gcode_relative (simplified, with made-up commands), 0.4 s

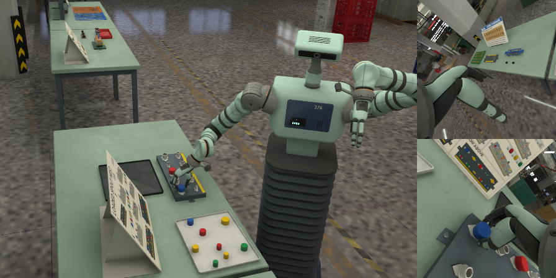R 291 -494 44, -1 0 -100, 43 -91 0, 29, tips 5 19 104, 19 61 105, 3 60 105. L 524 121 484, 0 0 -100, -100 0 0, 81, tips 13 10 103, 18 -89 104, 3 -90 105. Base. Camera 1806 -103 1056, -88 -16 -44, -20 98 4

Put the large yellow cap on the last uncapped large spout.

T1 G91 G1 X20.1 Y31.3 Z30.6 A0.2 B0.0 C3.9 S58.5
T1 M100 (thumb) 5.6 -14.8 0.1
T1 M100 (index) -2.1 14.3 0.0
T1 M100 (middle) 1.0 14.5 0.1
T2 G91 G1 X-0.4 Y-0.1 Z0.2
